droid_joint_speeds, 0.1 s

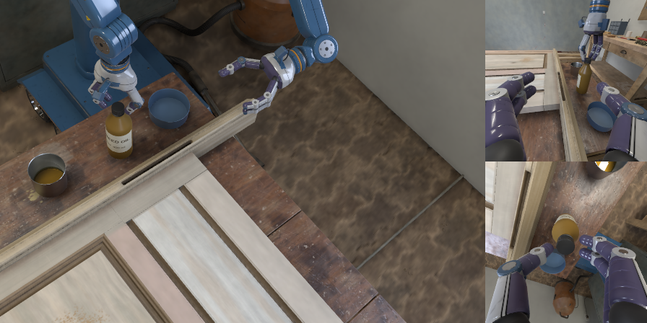R joints 152 21 114 -29 -40 165, 482 -303 200, 0 0 -100, -88 -48 0, 39, tips 0 -28 145, 12 28 146, -12 28 146. L joints 106 -7 56 81 -87 -42, 625 -66 239, -18 -97 -18, -98 18 -1, 95, tips 0 56 145, 12 -55 147, -12 -55 147. Torso joints 672. Camera 1160 -731 1315, -30 43 -85, 65 75 15

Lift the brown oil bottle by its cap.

[-0.06, 0.01, -0.01, -0.02, 0.05, 0.01, 0.75, 0.000, 0.000, 0.000, 0.000, -0.011, 0.001, 0.000, -0.011, 0.001, -0.01, 0.00, -0.01, 0.00, 0.00, 0.01, 0.24, 0.000, 0.000, 0.000, 0.000, 0.000, 0.000, 0.000, 0.000, 0.000, 0.000]
